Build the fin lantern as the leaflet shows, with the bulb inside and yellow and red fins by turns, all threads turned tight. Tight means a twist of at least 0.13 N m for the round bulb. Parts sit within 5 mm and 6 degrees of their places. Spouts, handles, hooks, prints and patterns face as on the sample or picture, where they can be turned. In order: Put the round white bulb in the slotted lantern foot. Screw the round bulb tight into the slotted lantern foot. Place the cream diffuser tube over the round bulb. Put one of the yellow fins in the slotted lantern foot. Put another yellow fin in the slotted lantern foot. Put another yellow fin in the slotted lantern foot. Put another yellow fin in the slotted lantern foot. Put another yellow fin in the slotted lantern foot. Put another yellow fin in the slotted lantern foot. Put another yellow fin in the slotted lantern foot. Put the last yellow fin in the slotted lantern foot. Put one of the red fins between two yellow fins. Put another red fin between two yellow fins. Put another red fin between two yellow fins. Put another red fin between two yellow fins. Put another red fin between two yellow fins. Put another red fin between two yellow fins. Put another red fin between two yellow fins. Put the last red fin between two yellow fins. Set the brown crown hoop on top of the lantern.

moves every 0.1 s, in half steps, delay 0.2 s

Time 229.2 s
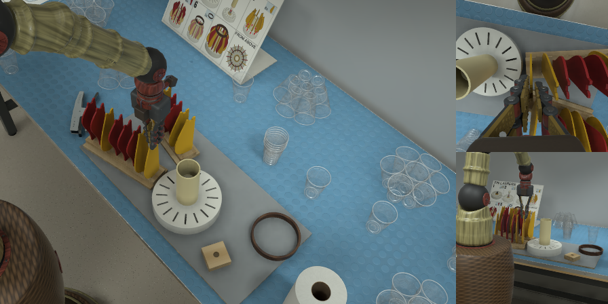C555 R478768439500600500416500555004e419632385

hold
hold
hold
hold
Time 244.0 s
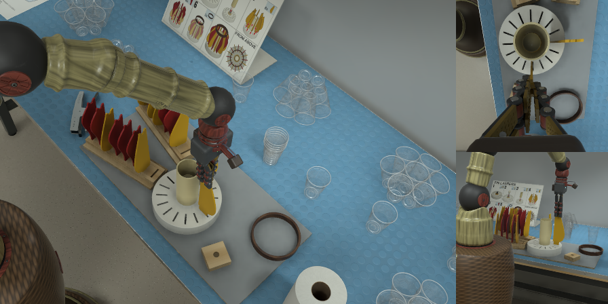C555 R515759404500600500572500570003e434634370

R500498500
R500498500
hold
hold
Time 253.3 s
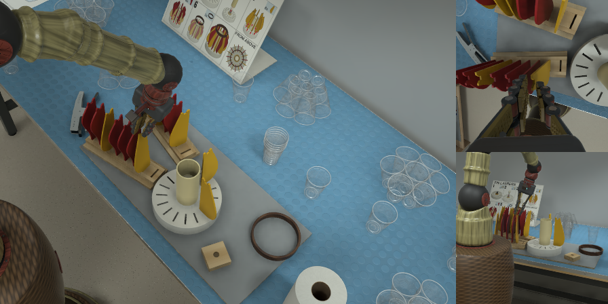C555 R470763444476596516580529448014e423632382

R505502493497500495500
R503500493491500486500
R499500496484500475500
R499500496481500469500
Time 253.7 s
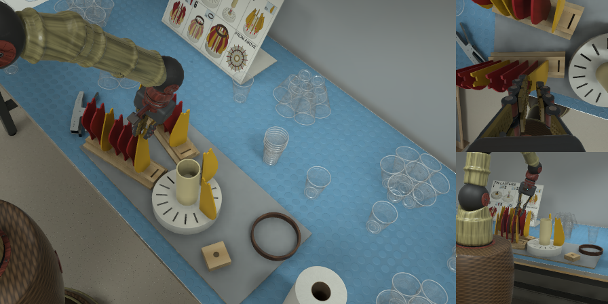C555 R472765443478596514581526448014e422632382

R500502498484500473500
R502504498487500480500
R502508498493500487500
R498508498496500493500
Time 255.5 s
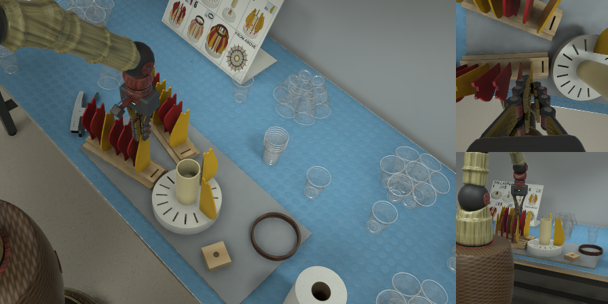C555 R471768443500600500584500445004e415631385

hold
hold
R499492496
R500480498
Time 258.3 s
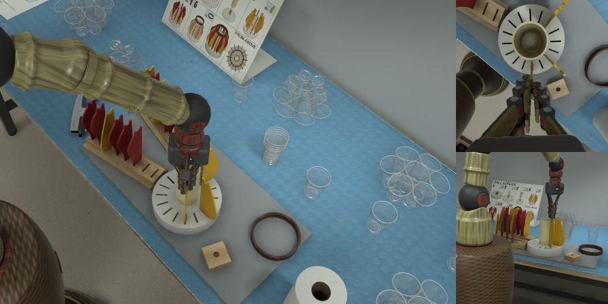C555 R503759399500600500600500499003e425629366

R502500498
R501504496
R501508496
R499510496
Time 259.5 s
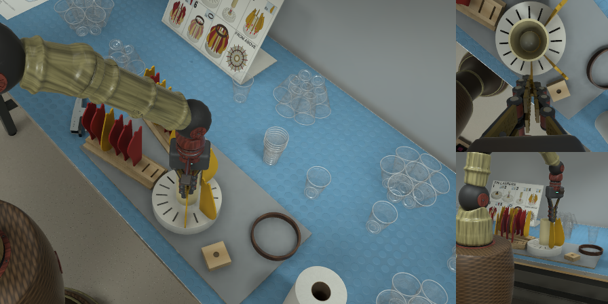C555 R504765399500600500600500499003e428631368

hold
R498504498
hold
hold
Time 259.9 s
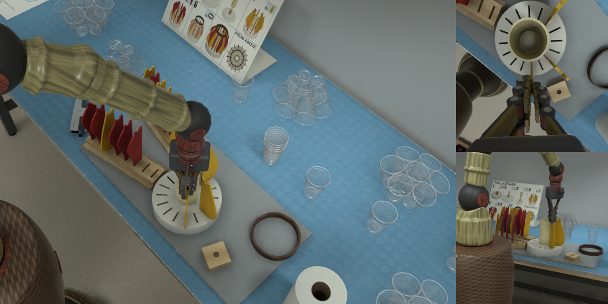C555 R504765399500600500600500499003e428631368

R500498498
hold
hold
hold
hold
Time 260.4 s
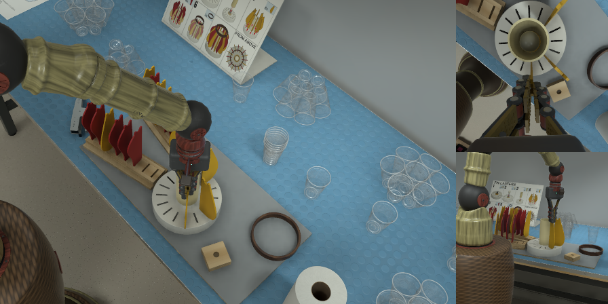C555 R504765399499600500600501499003e428631368

hold
R500496498
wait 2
R500496498500500500510
R498496498500500500508
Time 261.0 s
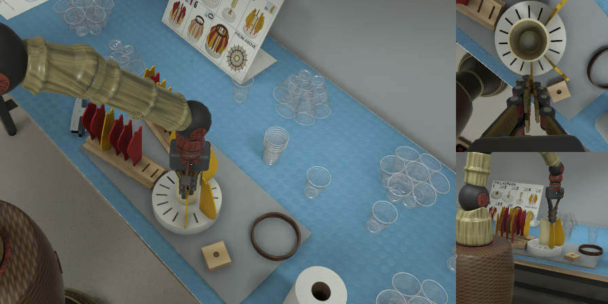C555 R504765399500600500600500499003e428631368

hold
R497498497
hold
hold
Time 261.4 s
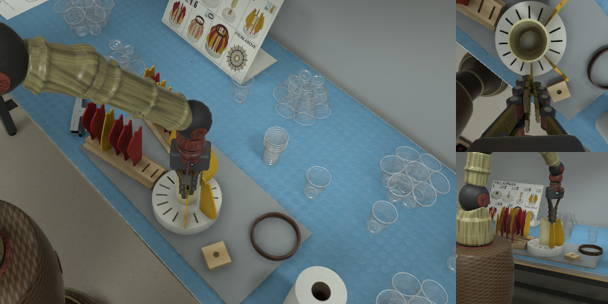C555 R504765399499600500600501499010e428631368

R500492498
R500480498
R498460502500502498500
R496434511500506500500
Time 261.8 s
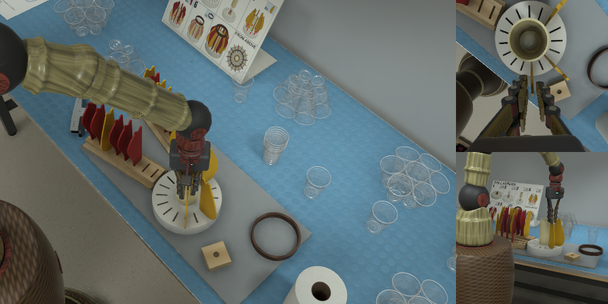C555 R504764399499600500600501499014e427631368

R494428536500516500500
R491450580500534500500
R485484616500548500500
R486500636500554500500
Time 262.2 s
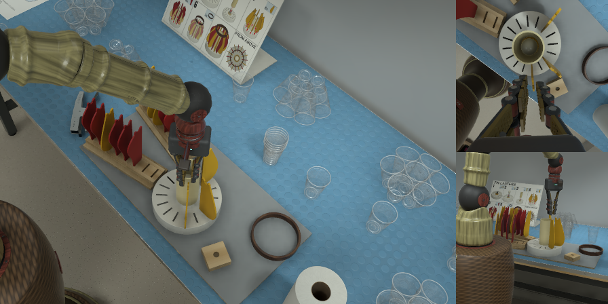C555 R503752406500600500599500487014e423628369

R486502636500554500500
R485500635502556500500
R482500631502556500500
R484500631502556500500
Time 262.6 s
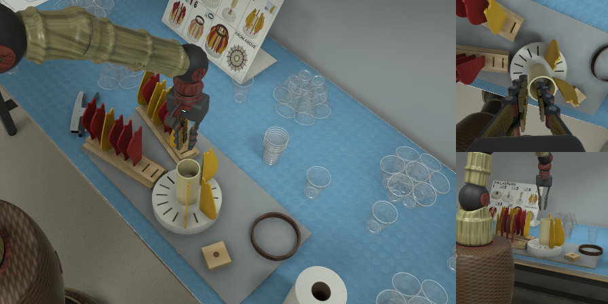C555 R500753434500600499588499452014e426632381

R485504624502552500500
R487512607504546499500
R489518580504534499500
R494524544502520500500
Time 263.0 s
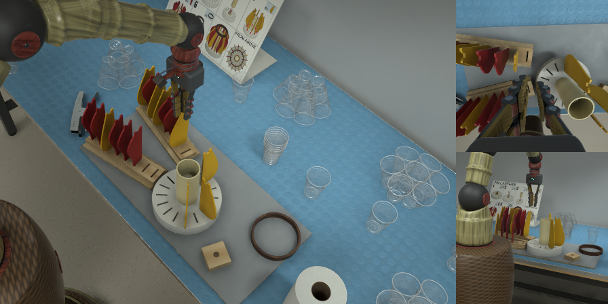C555 R498754456500600499568499426014e428637391

R496522517502510500500
R498512502
hold
hold
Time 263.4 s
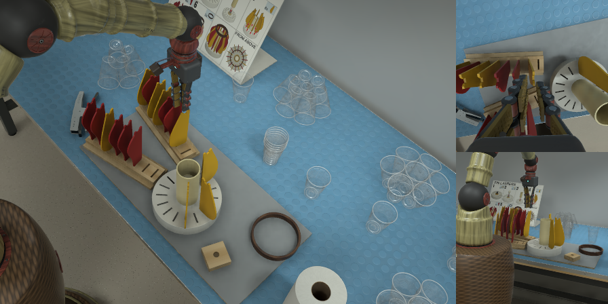C555 R497758466500600500557500418014e430642399

hold
R503510495
R505520493
R503526493
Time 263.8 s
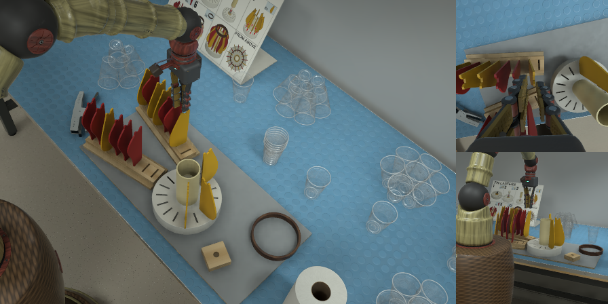C555 R497759465500600500557500418014e430642399

R500522498
R494516501
R493510504
R493510506
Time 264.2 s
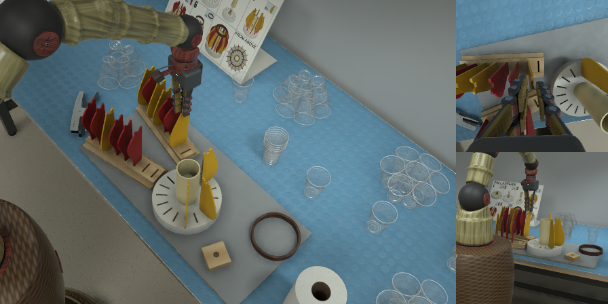C555 R497764465500600500557500418014e432644400

R495514503
R495514503
R493508506
R493502504
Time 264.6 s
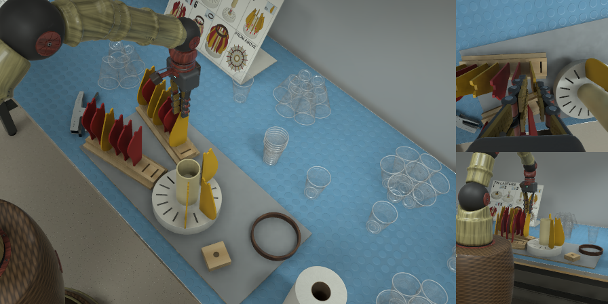C555 R496767467500600500557500418014e432646401

hold
hold
hold
hold
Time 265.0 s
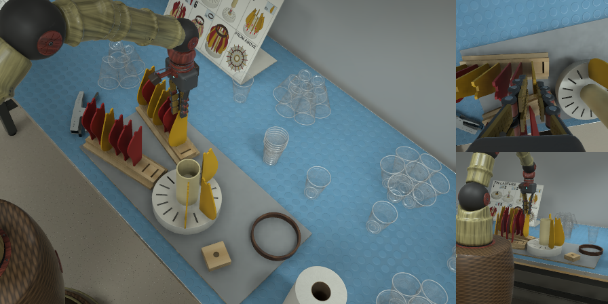C555 R495768468500600500557500418014e432646402

hold
hold
R500496498500500500486
hold
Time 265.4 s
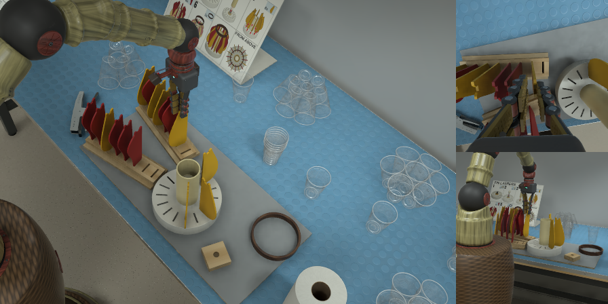C555 R496768468500600500557500418014e432646402

hold
hold
hold
hold
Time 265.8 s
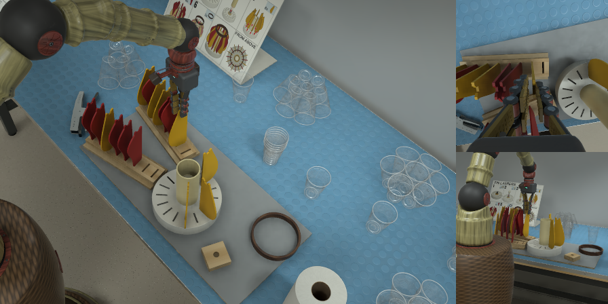C555 R496768468500600500557500418004e432646402

hold
hold
hold
hold
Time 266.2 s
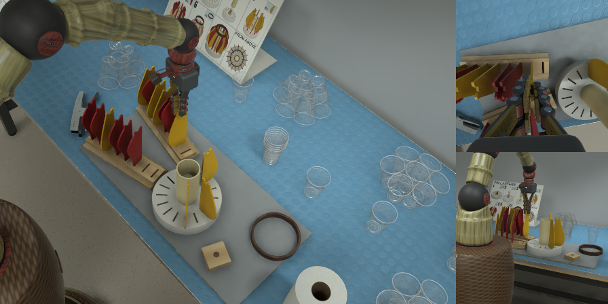C555 R496768468500600500557500418003e432646402

R499488496
R499472496
R497446495
R496422493
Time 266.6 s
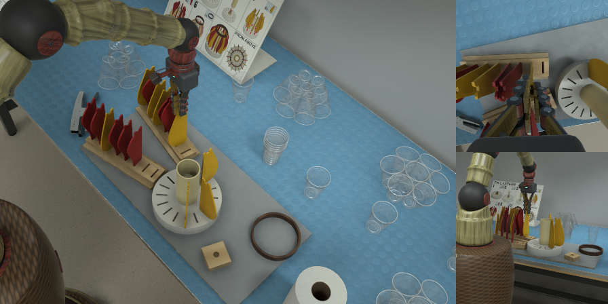C555 R496767468500600500557500418003e432646402

R492414481500498500500
R486422464500496500500
R476446438500496502500
R472466410500494502500
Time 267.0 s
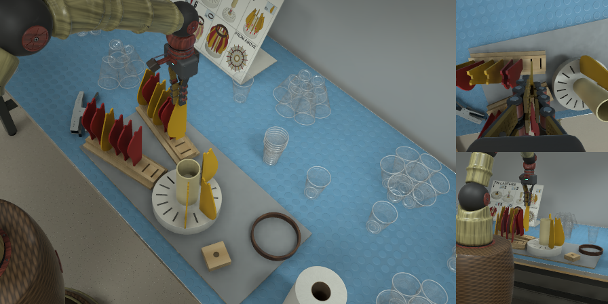C555 R495753466501600500558500419003e428640398

R468484386500492500500
R469494372498490500500
R472502365498490500500
R478510364498490502500
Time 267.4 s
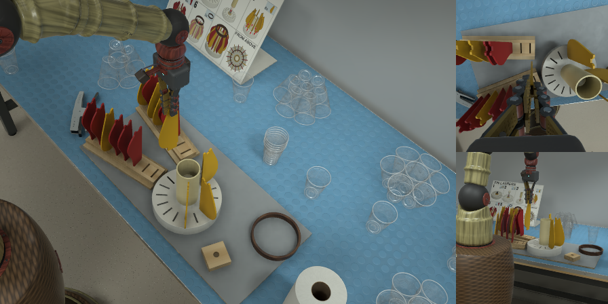C555 R489748447501600501562501421003e421631386

R486514364498490500500
R499518367498490500500
R514522382498492500500
R528528408498494500500
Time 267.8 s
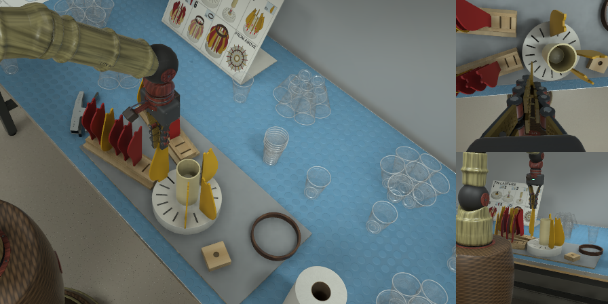C555 R485751417500600502568501426003e412624369

R528532442
R517534474
R506526492
hold
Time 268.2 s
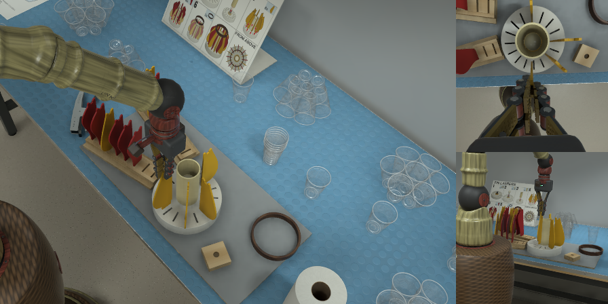C555 R490758404500600501570501428003e416626366

hold
R497494497500500500500
R499496496
R502498498
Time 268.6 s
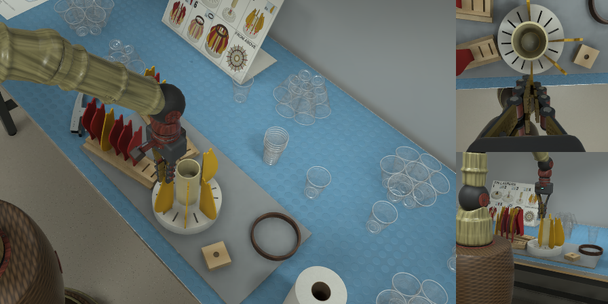C555 R490760404500600500570500428003e416626367

R502502498
R499506496
R497508497
R497508497
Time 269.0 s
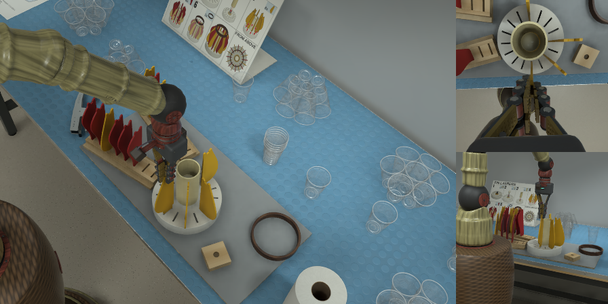C555 R490760404500600500570500428003e417626367

R497508497
R497508497
R497508497
R499508496
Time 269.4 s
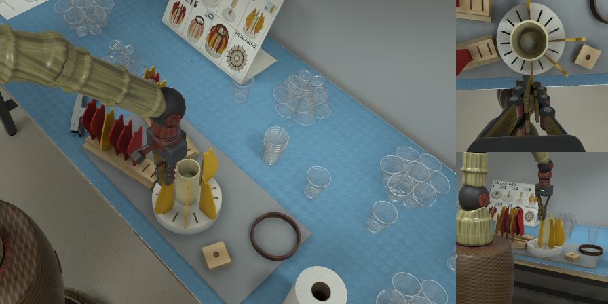C555 R490762404500600501570500428003e418627367

R499508496
R500508498
R500508498498500500500
R499508496
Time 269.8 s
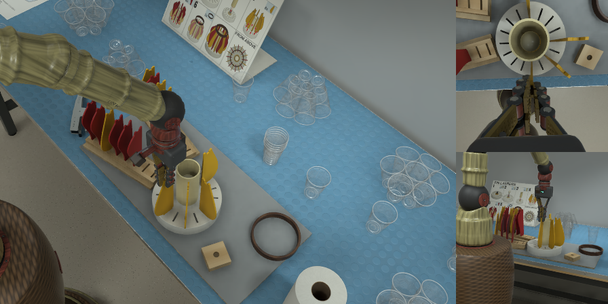C555 R490765404500600501570500428003e419628368

hold
hold
hold
R497498497500500500510
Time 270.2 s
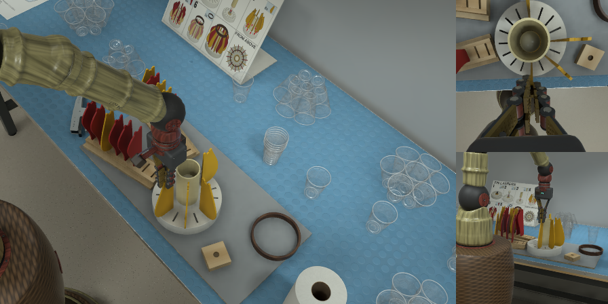C555 R490766404500600500570500428003e420628368

R500498498500500500508
R500498498
R500498498
hold
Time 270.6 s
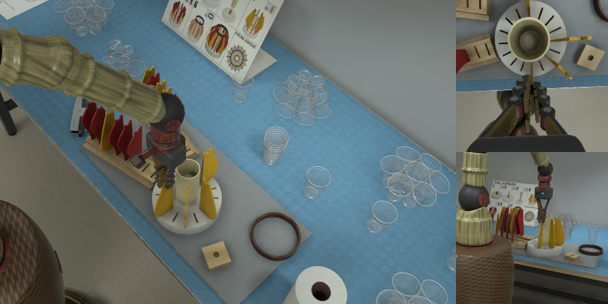C555 R490766404500600501570500428003e420628368

hold
hold
hold
R499488496
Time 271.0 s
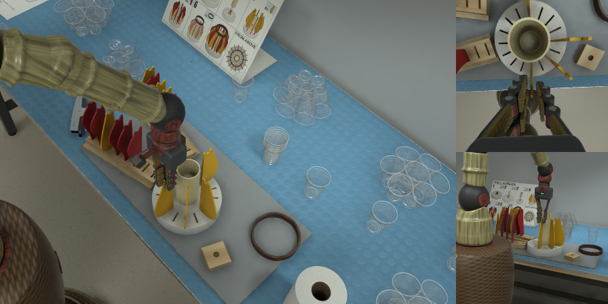C555 R490766404500600500570500428014e420628368

R499472496
R499448504
R497426515
R494430548500502500500
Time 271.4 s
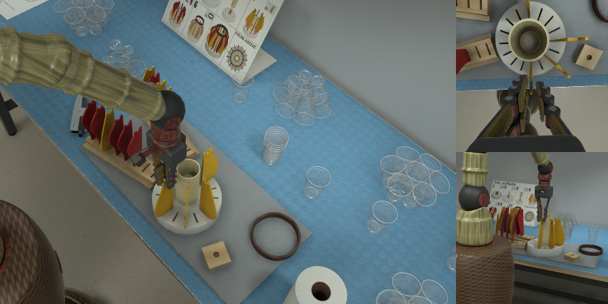C555 R490763404500600500570500428014e419628368

R492456590500506500500
R487488624498508502500
R488500638500508500500
R486502638500508500500
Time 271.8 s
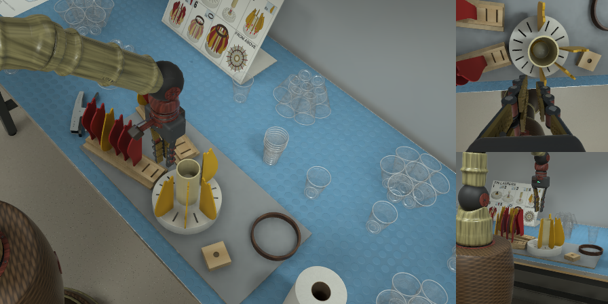C555 R488752420500600500567500426014e416626372

R483502635502508500500
R483500633502508502500
R485500635502508500500
R485502635502508500500
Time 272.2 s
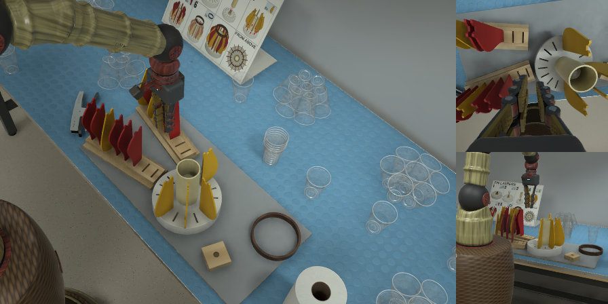C555 R486753448500600499563499422014e420631386

R485504635502508500500
R487506624504508501500
R487510607504506499500
R490518576
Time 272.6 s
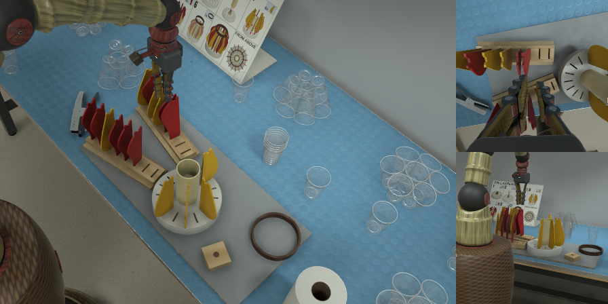C555 R483753475500600499559499419014e423640402

R493524541502502500500
R497522513
R500510500
hold
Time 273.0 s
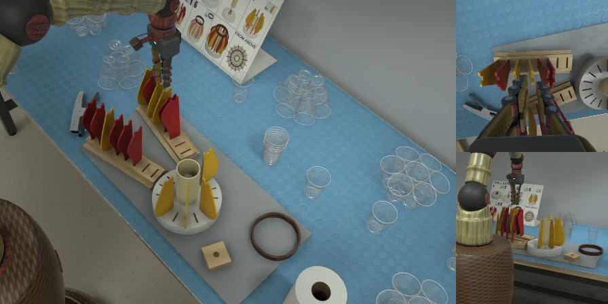C555 R482758486500600499557499418014e425646409

hold
hold
R501512496
R503524495
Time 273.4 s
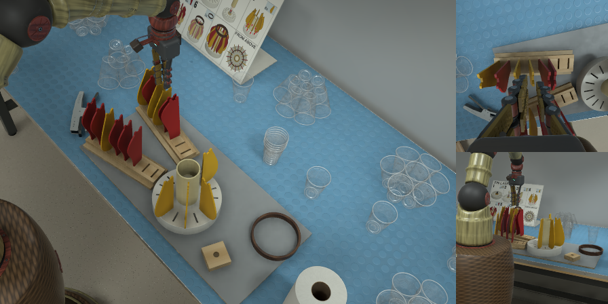C555 R482758486500600500557500418014e425646409

R501530496
R498524500
R496522499
R494522499
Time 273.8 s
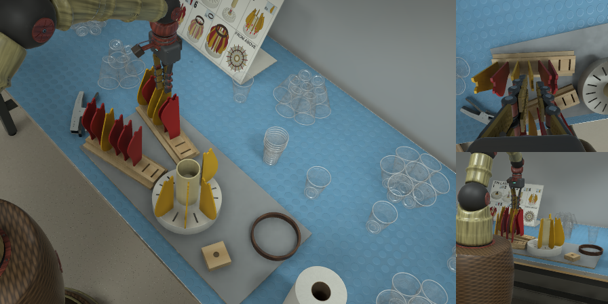C555 R483764486500600500557500418014e426648411

R493516504
R490508510
R492502508
hold
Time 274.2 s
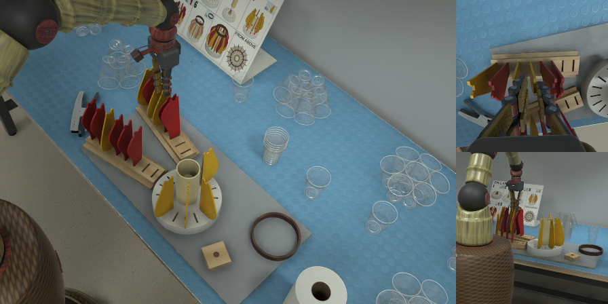C555 R482768487500600500557500418014e427650412

hold
R499494496
hold
hold
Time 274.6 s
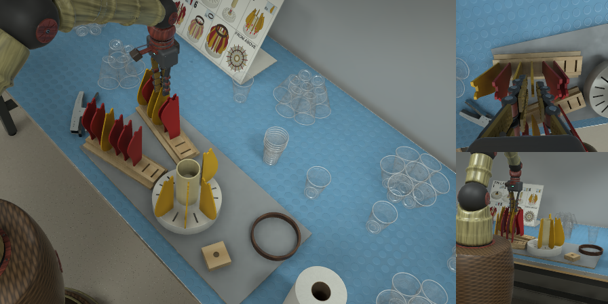C555 R481768488500600500557500418014e426650413

R500496498500500500486
hold
hold
hold
hold
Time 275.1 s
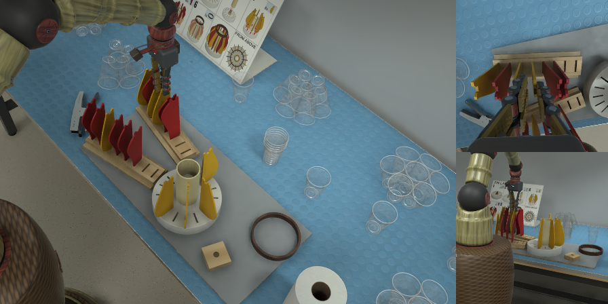C555 R481768488500600500557500418012e427650413

hold
hold
hold
hold
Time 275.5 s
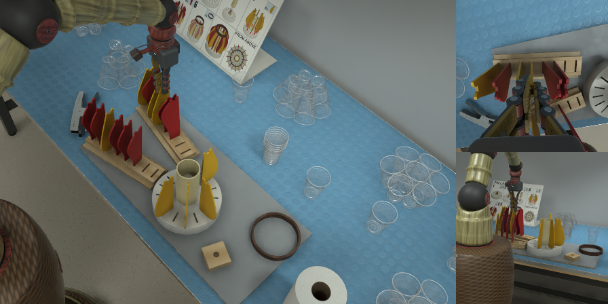C555 R481768488500600500557500418004e427650413

hold
R499494496
R499480496
R497460497
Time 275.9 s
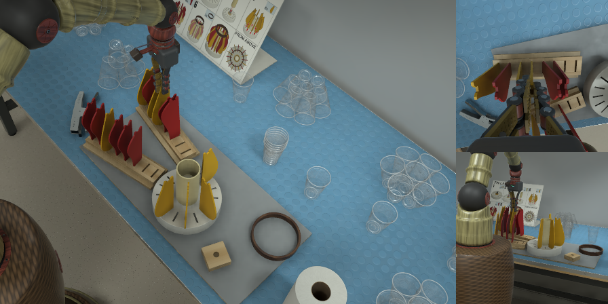C555 R481768488500600500557500418003e427650413

R497432497
R492412492
R482392484
R472380474
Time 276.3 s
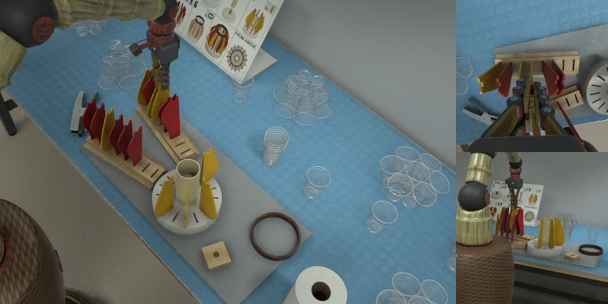C555 R481762488500600500557500418003e425647411

R460376460
R457384446
R469398437
R488416429
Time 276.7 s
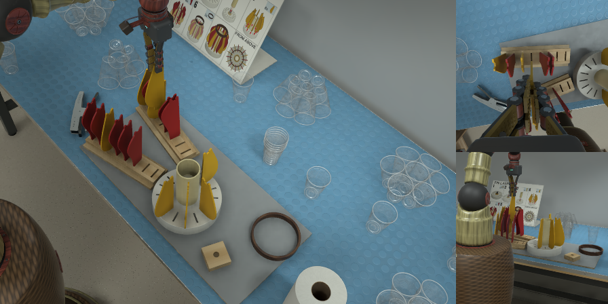C555 R475737483501600501557500418003e415633398

R511442420498502502500
R527468410498506502500
R540498395498520500500
R544522386498536500500
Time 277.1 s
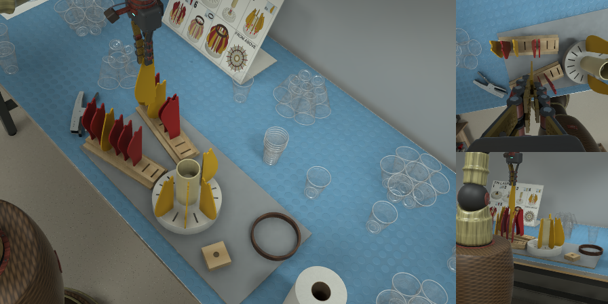C555 R473722468500600501557500418003e411626386

R541542380500550500500
R535552383500558498500
R528562385498560498500
R520568389498554498500
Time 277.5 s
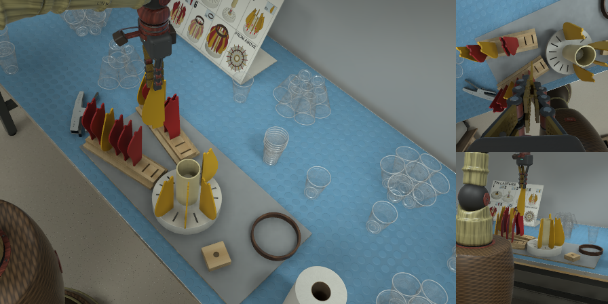C555 R482728446499600501533501406003e411624376

R509578395498538498500
R501584405498522498500
R495584431
R492578457500504500500
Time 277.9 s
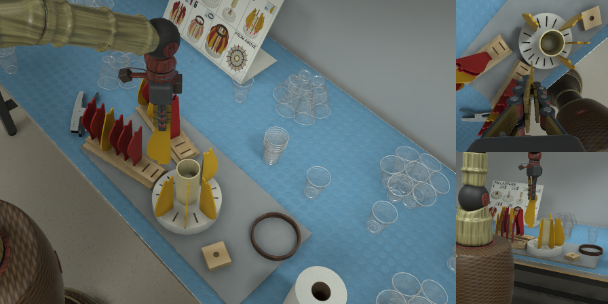C555 R485743425500600500501500400003e411624371

R493560479
R496540491
R497518497
hold
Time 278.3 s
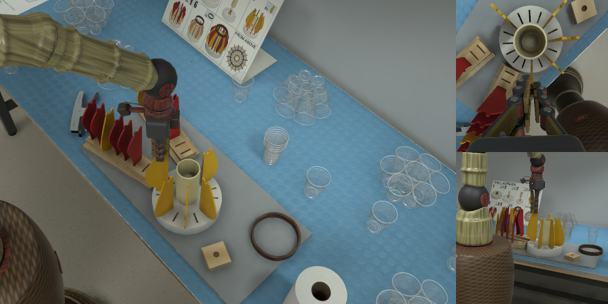C555 R485758418500600500498500400003e415627371

hold
hold
hold
R502500498
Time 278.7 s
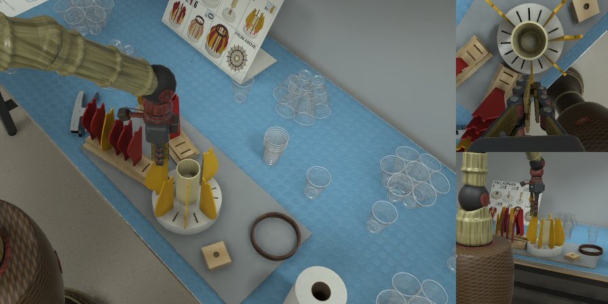C555 R484760418500600500498500400003e415627372

R500502498
R500506498
R498508498
R500508498
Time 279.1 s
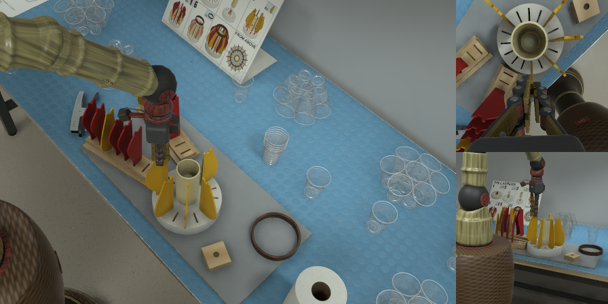C555 R485760418500600500498500400003e416627372

R499506496
R499506496
R499508496
R499508496
